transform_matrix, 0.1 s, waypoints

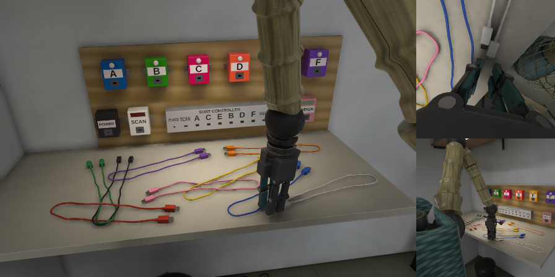R 270 -592 30, 6 3 -100, -47 88 -1, 23. Base. Camera 386 39 527, 6 -89 -44, -100 -6 -3
matrix: -0.883 -0.466 0.064 0.270 -0.465 0.885 0.027 -0.592 -0.069 -0.005 -0.998 0.030; gripper: 0.023
base: 0.000 0.000 0.000

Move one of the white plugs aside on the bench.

matrix: -0.882 -0.466 0.067 0.270 -0.466 0.885 0.027 -0.592 -0.072 -0.007 -0.997 0.025
